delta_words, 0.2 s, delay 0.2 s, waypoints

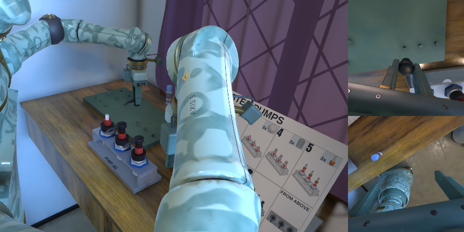R 47 331 359, 0 100 0, 39 0 -92, 110. L -95 482 943, 1 100 0, 34 0 -94, 28. Base. Camera 614, 4 50 87, 100 -8 0

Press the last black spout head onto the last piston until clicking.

R near 1 L left 47 up 46 near 78 tipaway 0 close 28 B500500500
